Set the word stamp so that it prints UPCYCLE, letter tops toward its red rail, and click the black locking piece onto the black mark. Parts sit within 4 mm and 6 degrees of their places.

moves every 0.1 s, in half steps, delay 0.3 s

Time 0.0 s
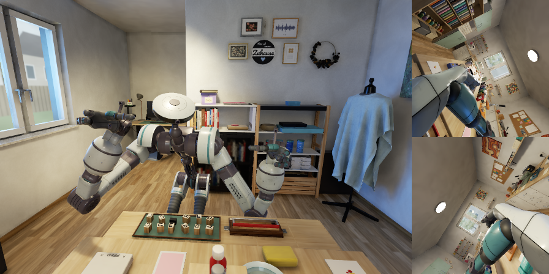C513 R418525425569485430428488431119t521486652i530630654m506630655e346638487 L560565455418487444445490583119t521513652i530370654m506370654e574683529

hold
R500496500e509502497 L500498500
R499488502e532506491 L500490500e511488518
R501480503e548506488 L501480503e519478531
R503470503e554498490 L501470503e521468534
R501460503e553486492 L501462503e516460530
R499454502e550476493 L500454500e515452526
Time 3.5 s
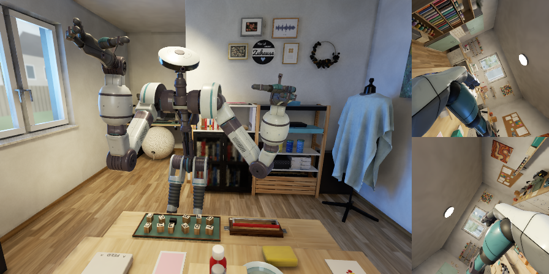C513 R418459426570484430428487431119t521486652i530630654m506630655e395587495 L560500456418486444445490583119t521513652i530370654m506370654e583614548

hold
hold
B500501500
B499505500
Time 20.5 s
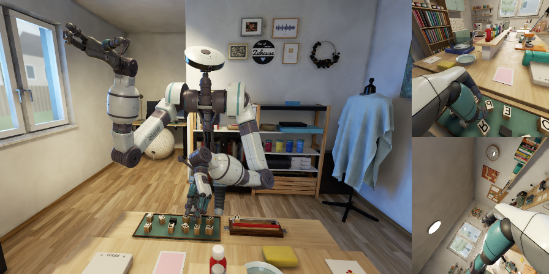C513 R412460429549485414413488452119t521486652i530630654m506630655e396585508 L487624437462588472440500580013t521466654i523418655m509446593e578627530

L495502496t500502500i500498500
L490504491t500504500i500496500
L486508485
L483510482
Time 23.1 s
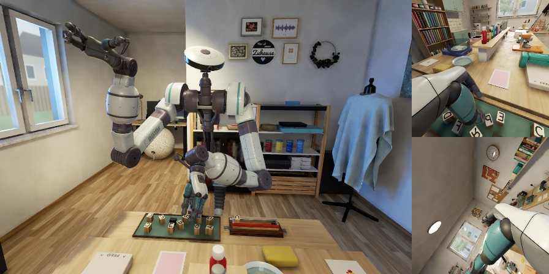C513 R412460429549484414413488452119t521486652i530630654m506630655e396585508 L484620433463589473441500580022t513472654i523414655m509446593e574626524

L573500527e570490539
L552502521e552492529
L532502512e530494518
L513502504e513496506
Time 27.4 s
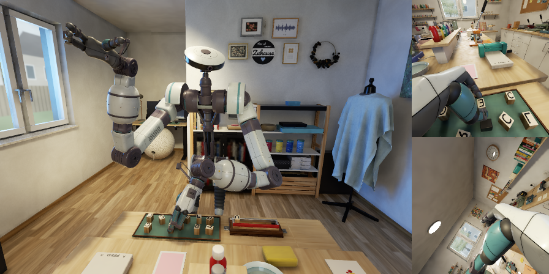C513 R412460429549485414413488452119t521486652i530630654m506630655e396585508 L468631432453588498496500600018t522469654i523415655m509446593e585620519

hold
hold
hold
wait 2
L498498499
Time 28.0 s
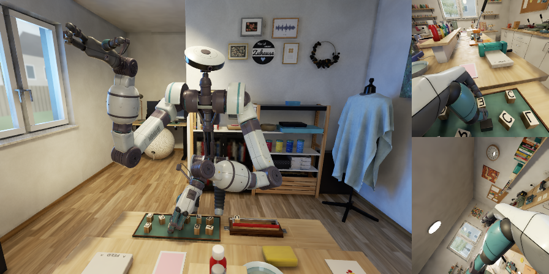C513 R412460429549485414413488452119t521486652i530630654m506630655e396585508 L468632432453588498496500600018t522469654i523415655m509446593e585620519

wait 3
Lt500495500i500505500
Lt499494500i500506500
Lt499494500i500506500
Lt500495499i501505499
Lt501489497i502511497m500500497
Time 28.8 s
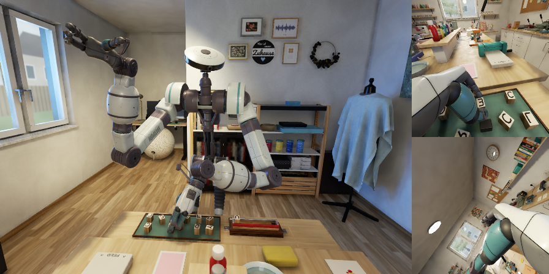C513 R412460429549485414413488452119t521486652i530630654m506630655e396585508 L468632431453588498496500600017t522468654i523416655m509446593e585620519

Lt501487496i502513496m500501496
L500494500t501489497i501511497
L500480500t501488496i501512496m500500496
L500464500t501485496i502514496m500500496
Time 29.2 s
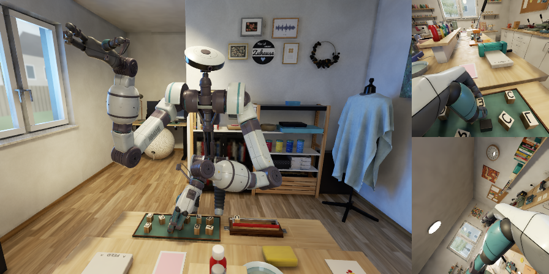C513 R412460429549485414413488452119t521486652i530630654m506630655e396585508 L468632432453588498496500600011t521464654i523420655m509446593e585620519

L502452501t502484495i503515495m500500496
L509458499t502484496m500500496
L520474498m500500496
L537490497m500500496e535488501
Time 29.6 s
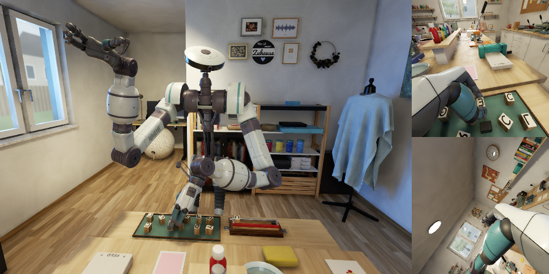C513 R412460429549485414413488452119t521486652i530630654m506630655e396585508 L468629431453588498496500600010t521464653i523421655m509446587e585620518

L554498494e553486511
L563500493m500499498e558486514
L560502496499500502500e555488518
L547510498
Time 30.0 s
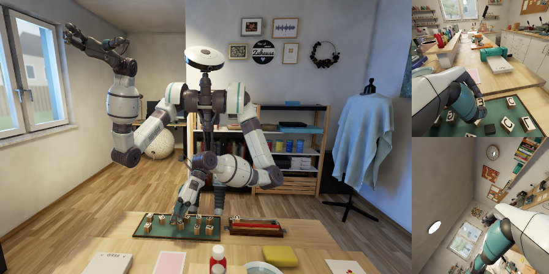C513 R412460429549485414413489452119t521486652i530630654m506630655e396585508 L471622431453588498496500600010t521464653i524421654m509446582e588618516

L528520496i501515496m500498499
L511530497
L504540499
L500536500
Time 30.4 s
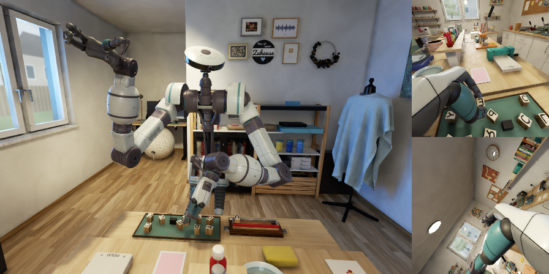C513 R412460429549485414413488452119t521486652i530630654m506630655e396586508 L483623431453588498496501600010t521464653i524421654m509446580e599615520

L500526500
L500516500
L500510500
hold
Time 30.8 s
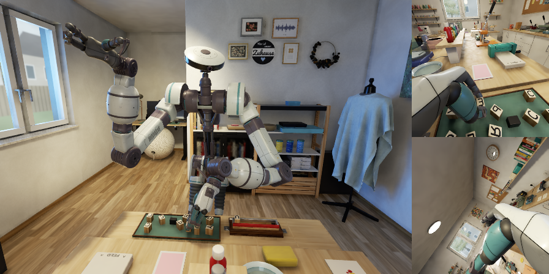C513 R412460429549485414413488452119t521486652i530630654m506630655e396585508 L486630430453588498496500600011t521463653i523421655m509444579e600616523

hold
hold
Lt501492498i501508498
Lt501500500i500501500
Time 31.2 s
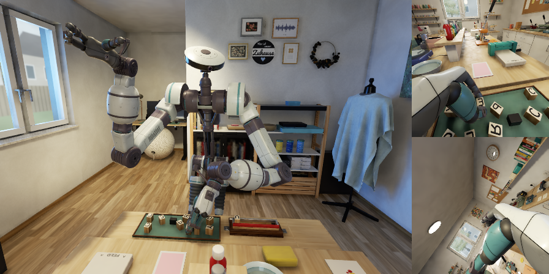C513 R412460429549485414413488452119t521486652i530630654m506630655e396585508 L486632430453588498496501600011t521463653i523421655m509444579e600617524

Lt500501500i500499500
hold
Lt500501500i500499500
Li500499500
Lt500504500i500496500
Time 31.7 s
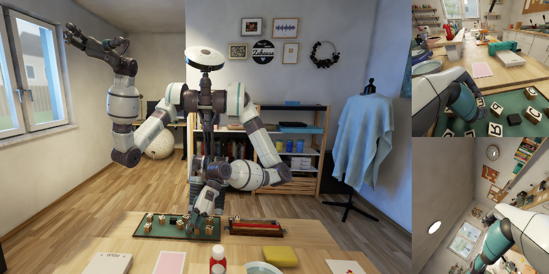C513 R412460429549485414413488452119t521486652i530630654m506630655e396585508 L486632430453588497496501600013t522465653i523419655m509444579e600617524

hold
Lt500502500m500501503
Lm500502508
L500494500m500502509
L500482500m499501509
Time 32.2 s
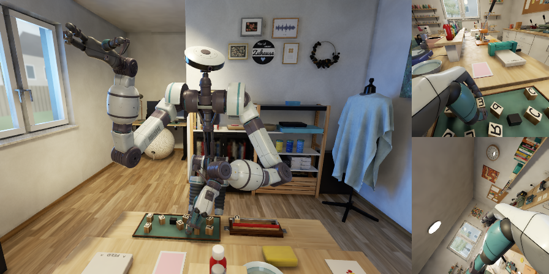C513 R412460429549485414413488452119t521486652i530630654m506630655e396585508 L486632430453588497496501600019t521469653i523415655m509444579e600617524

L500466500501500498500m499500506
L500456500m500500503e502484475
L496460501501508492500m500499502e503478465
L491476501499516483500
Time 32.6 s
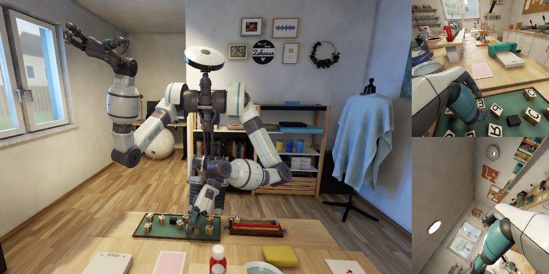C513 R412460429549485414413488452119t521486652i530630654m506630655e396585508 L486630430453588497496501600018t521469653i523415655m509446590e600617524

L486492506496528472500
L479496508492538460500m500500501
L474496509488546452500
L471498512485550449500
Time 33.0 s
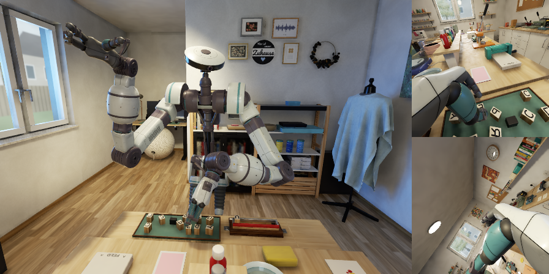C513 R412460429549485414413488452119t521486652i530630654m506630655e396585508 L485623431458591500501501600018t521469653i523414655m508446592e600613517

L470498516480552450500
L472498516473552452500
L476500517470550457500
L478502518468548463500e496468467
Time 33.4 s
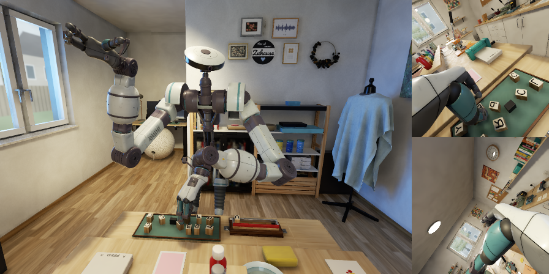C513 R412460429549485414413489452119t521486652i530630654m506630655e396585508 L481623433495600498537503593018t521469653i523414655m509446593e596604503

L482502517470542469500e502472475
L487502515474534477500
L491502510483522486500
L494502505492512493500
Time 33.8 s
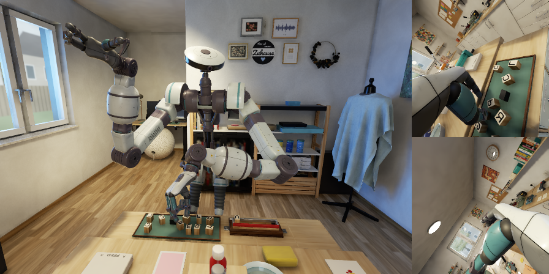C513 R412460429549485414413489452119t521486652i530630654m506630655e396585508 L477623435521594473569505572018t521469653i523414655m509446593e593597493

hold
hold
hold
L500504500t500498500i500503500
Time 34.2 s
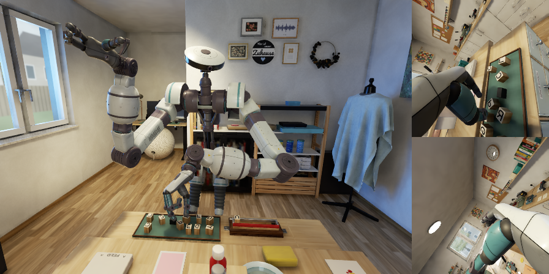C513 R412460429549485414413488452119t521486652i530630654m506630655e396585508 L475623436526588460579505561018t521469653i523414655m509446593e594594491

L499508502
L499514502t501493498i501508498m500500498
L499518502502502501500t500499500i500502500m500500501
L499524502t500495499i500506499m500500499
L499526502t500491498i501509498m500500496
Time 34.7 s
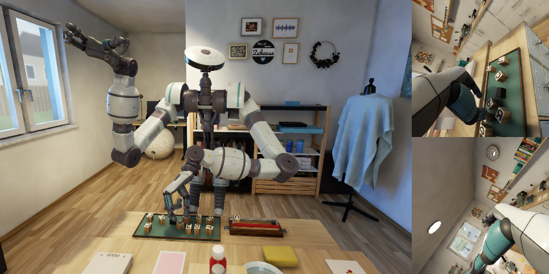C513 R412460429549485414413488452119t521486652i530630654m506630655e396585508 L475624436525588460579505561016t522467653i523416655m509446593e594594491

L500524500t500502500i500499500m500500501
L500518500i499494501m500500502
L500514500t500507502i499491502
L500510500i499496501
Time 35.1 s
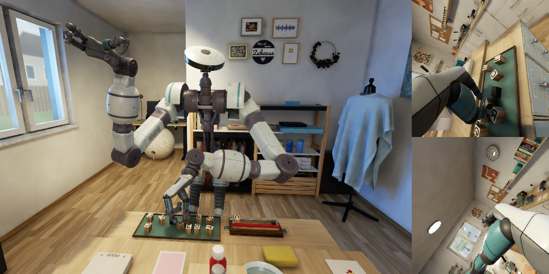C513 R412460429549485414413488452119t521486652i530630654m506630655e396585508 L475628437525589461579504561009t522463652i523422654m509446592e594596493

Li500499500
hold
Lt500499500
hold
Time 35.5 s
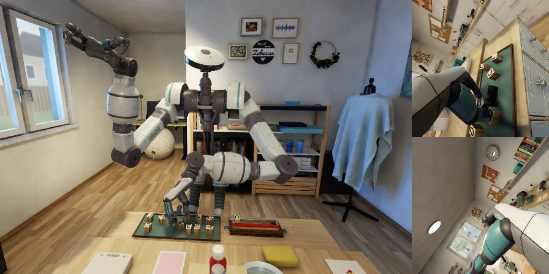C513 R412460429549485414413488452119t521486652i530630654m506630655e396585508 L475632437525589461579505561015t521466653i523417655m509446593e594597494

Lt500497500i500501500
Lt500495500i500504500
Lt500495500
Lt500495500i500504500
Lt500496500i501504500
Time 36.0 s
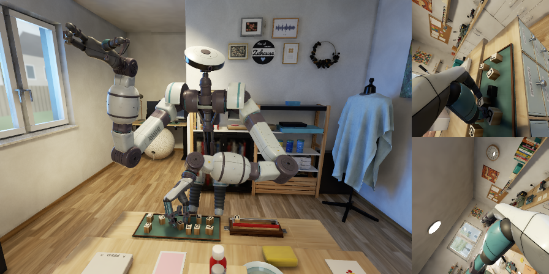C513 R412460429549485414413488452119t521486652i530630654m506630655e396585508 L475632437525589461579505561013t522465653i523418655m509446593e594597494

Lt500497499
Lt500492497i501509497m500500497
Lt501486495i502514495m500501496
L500498500t501485495i502515495
L500484500t502484496m500500496
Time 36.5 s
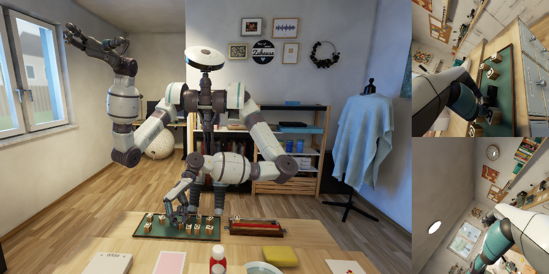C513 R412460429549485414413488452119t521486652i530630654m506630655e396585508 L475632437525589461579505561006t522460654i524422655m509446593e594597494

L500466500m500500496
L501444498m500500496e500478479
L504430499m500500496e503470476
L521436498500504500500e524466484
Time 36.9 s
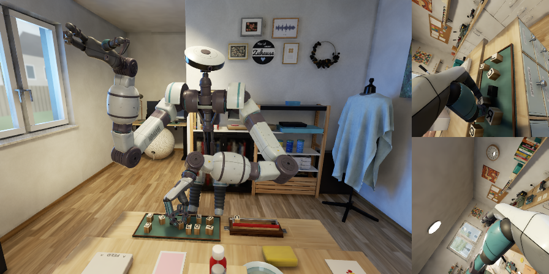C513 R412460429549485414413488452119t521486652i530630654m506630655e396585508 L475631437525589461579505561004t521459653i524424654m509446589e594597494

L544454501500512500500m500500496e555464499
L579478502500520500500e600456521
L609492501500528500500m500500497e634446547
L632500500502534501500e652454584
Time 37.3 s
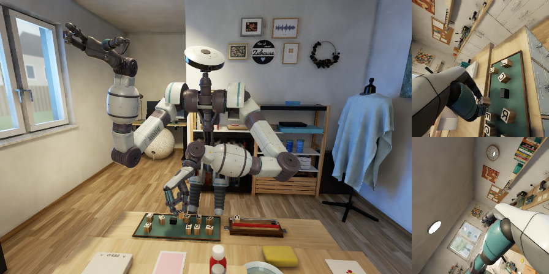C513 R412460429549484414413488452119t521486652i530630654m506630655e396585508 L476618437524588460580505560004t521459653i524423654m509446584e596591490

L645504500502538501500m500499498e649466612
L651504502502540501500e639464624
L651504500502540501500e626444618
L643504499502538501500e613406593
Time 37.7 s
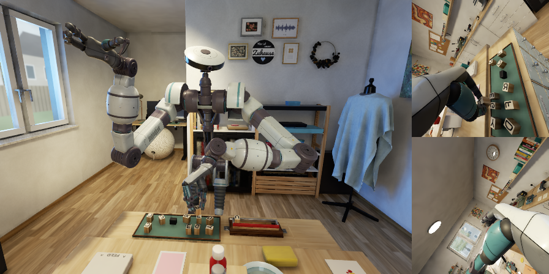C513 R412460429549485414413488452119t521486652i530630654m506630655e396585508 L497615437516588456590505543004t521459653i524423654m509446580e621582500

L633504496500536500500e598378569
L611506495500528500500
L585510496502522501500
L551512497502514501500
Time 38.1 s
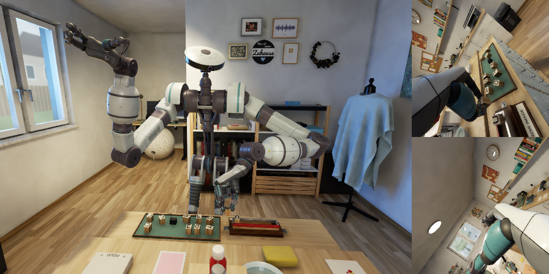C513 R412460429549484414413488452119t521486652i530630654m506630655e396585508 L526615438503589454599505516005t521459653i524423654m509445579e647569524

L524508497
L508506501
hold
hold
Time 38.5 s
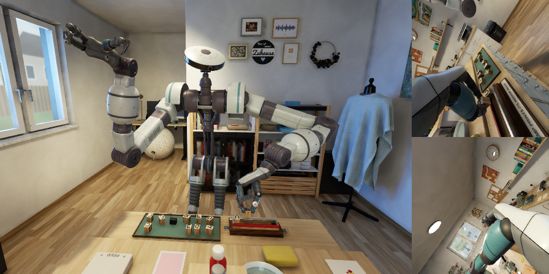C513 R412460429549485414413488452119t521486652i530630654m506630655e396585508 L543616438495588454600505500005t521459653i524423654m509445579e658552532

hold
L501504498
L499508497502500501500
L499516497
L500520500
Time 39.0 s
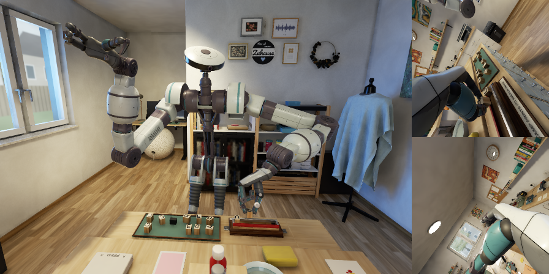C513 R412460429549485414413488452119t521486652i530630654m506630655e396585508 L545617438495589454600505499005t521459653i524423654m509445579e658551532

L500522500
L500520500
L500520500
L499518502
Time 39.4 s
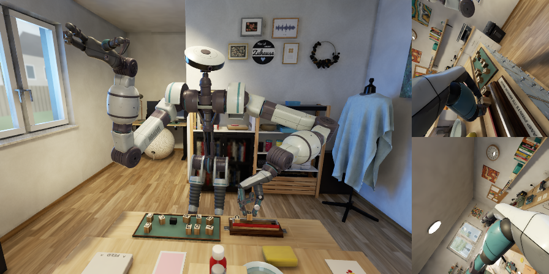C513 R412460429549485414413489452119t521486652i530630654m506630655e396585508 L545620438494589455600506499005t521459653i524423654m509445579e657553532

L497516501
L498514499
hold
hold
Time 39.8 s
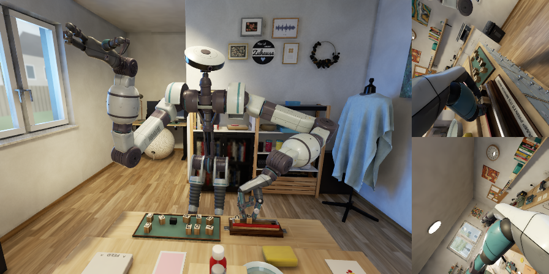C513 R412460429549485414413488452119t521486652i530630654m506630655e396585508 L545624438494589455600506499005t521459653i524423654m509445579e657555532

hold
Lt502489497i501511497
Lt501496499i501504499
Lt500501500i500499500
hold
Lt500501500i500499500
Lt500501500
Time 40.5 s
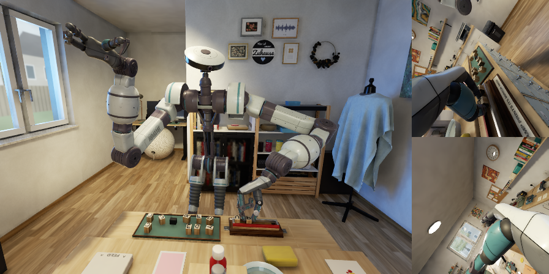C513 R412460429549485414413488452119t521486652i530630654m506630655e396585508 L545626438494589455600506499006t521460653i524422655m509445579e657556532

Lt500503500i499497500
Lt500503500
Lm500500501
Lt500502500m500501505
L500498500
L500488500m500500503
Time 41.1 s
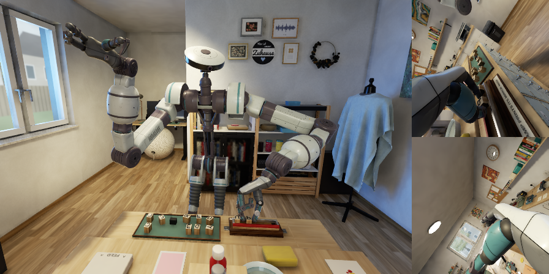C513 R412460429549485414413488452119t521486652i530630654m506630655e396585508 L545626438494589455600506499011t521463653i523419655m509445579e657556532

L498474499m500500502
L496460501500502500500i500501500m500500503
L489456501500506500500m500500506
L469470499500516500500m500500506
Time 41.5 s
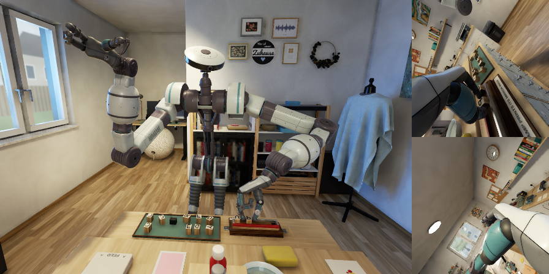C513 R412460429549485414413488452119t521486652i530630654m506630655e396585508 L545624438494589455600506499012t521465653i523418655m509446583e657555532

L444488497501528498500m500500506
L414500494501542498500m500500503
L390502490500556500500m500500502
L373502491500564500500i500499500
